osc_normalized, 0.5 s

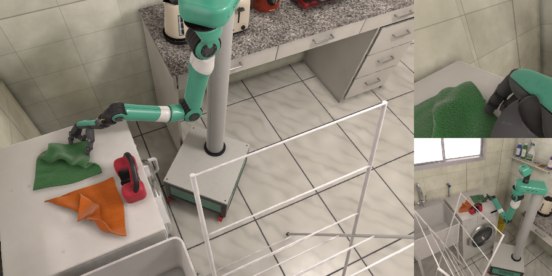R 520 -451 997, 69 -13 -71, -18 -98 0, 56, tips 22 5 153, 22 110 155, 9 54 93. Camera 1067 404 2288, -52 -20 -83, -37 93 0

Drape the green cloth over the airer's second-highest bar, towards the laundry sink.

[0.046, -0.017, -0.101, 0.001, 0.000, 0.010, 0.07, -0.017, 0.011, 0.000, -0.007, 0.005, 0.000, 0.000, 0.000, 0.000]
